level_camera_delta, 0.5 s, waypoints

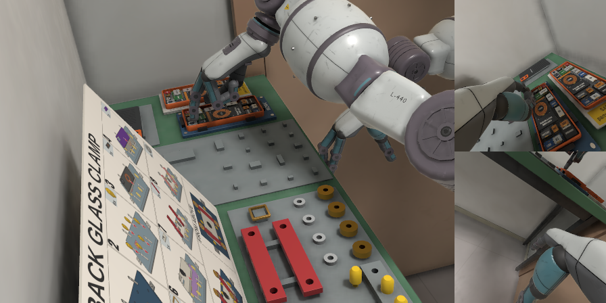R 226 731 1050, 9 100 2, -99 9 -4, 119, tips 21 -14 152, 30 130 154, 6 130 154. L -53 523 966, -2 100 0, 98 2 21, 0, tips 45 -96 117, 40 -131 151, 7 -50 80. Base. Camera 1407, -6 54 84, 99 11 0

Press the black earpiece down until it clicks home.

R501500500t500500500i500500500m500500500 L496505522500500498500t500499500i499495498m500500500
